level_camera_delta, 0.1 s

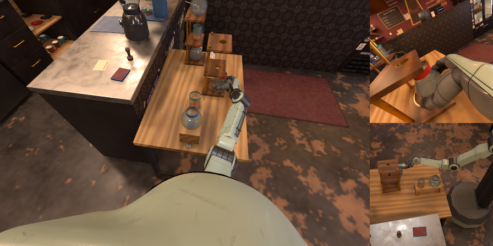R 222 670 764, -59 50 64, 73 0 68, 81, tips 19 6 149, 30 106 150, 8 106 150, -14 51 68. Camera 735, 0 82 57, 100 0 0

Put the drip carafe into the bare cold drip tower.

R485499516500500500485t502521499i500489500m499491499r500499501
